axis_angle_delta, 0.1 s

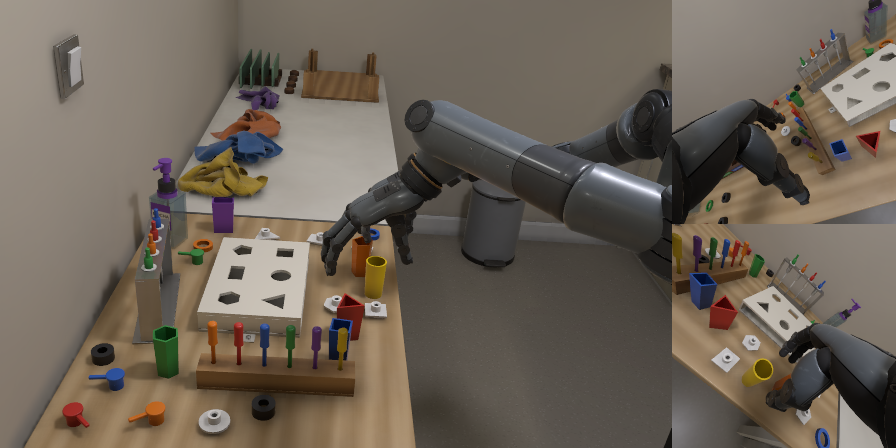R 544 -307 135, -1 0 -100, 100 0 -1, 58, tips 17 10 124, 27 85 125, 6 85 125, -13 41 66. L 631 -14 256, 0 0 -100, -100 0 0, 96, tips 17 13 122, 29 -106 123, 6 -107 125, -18 -107 121. Base. Camera 793 831 764, -11 -88 -47, -99 10 6

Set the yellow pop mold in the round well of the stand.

right position: 1.7 1.2 -2.1; rotation: 0.37 -0.93 0.06 0.5; gripper: 5.9; thumb: 0.0 -0.2 0.0; index: 0.0 0.1 0.0; middle: 0.0 0.0 0.0; ring: 0.0 0.0 0.0
left position: 0.0 0.0 0.0
base: 0.0 0.0 0.0
